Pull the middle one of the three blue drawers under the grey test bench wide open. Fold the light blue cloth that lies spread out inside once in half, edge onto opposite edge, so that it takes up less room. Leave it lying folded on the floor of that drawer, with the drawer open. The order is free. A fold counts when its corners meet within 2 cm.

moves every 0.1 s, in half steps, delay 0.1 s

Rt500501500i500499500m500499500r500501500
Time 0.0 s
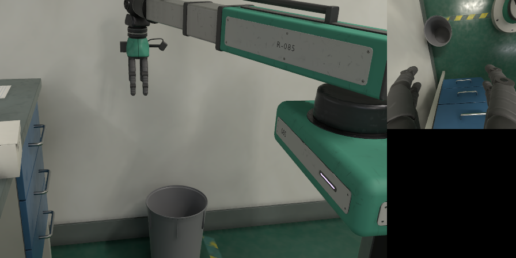C522 R459596594500600500518500402126t518426647i518574647m482574647r482426647e473535574

R497500497497504501500t500509500i500491500m500491500r500509500
R490500492494508504500t500512500i500488500m500488500r500512500
R483500488491514508500t500511500i500489500m500489500r500511500
R476498484487520508500t500507499i500490499m500490499r500510499
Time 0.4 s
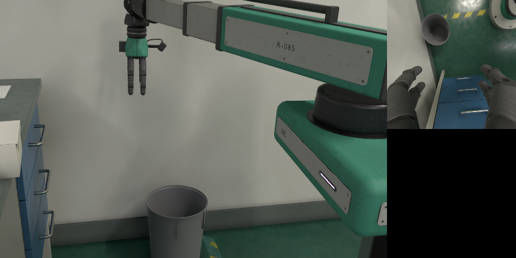C522 R457596593498600497514498401111t518437647i518563647m482563647r482437647e473535575

R471496480482526509500t500505500i500489500m500489500r500511500
R467494478481528513500t500505500i500489500m500489500r500511500
R468492477481528513500t500506500i500488500m500488500r500512500
R468490477481528513500t500508500i500489500m500489500r500511500
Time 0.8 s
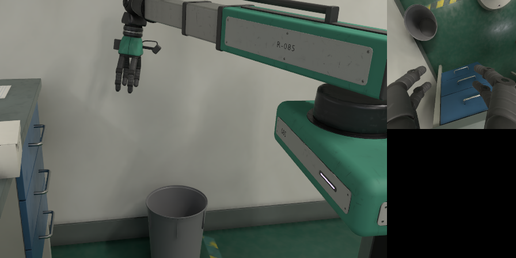C522 R450595588488598486495485401090t518444647i518550647m482550647r482450647e472535577

R466488476481528513500t500508500i500489500m500489500r500511500
R468486477481530513500t500509500i500488500m500488500r500512500
R468484477481530513500t500509500i500488500m500488500r500512500
R468482477481528513500t500509500i500488500m500488500r500512500
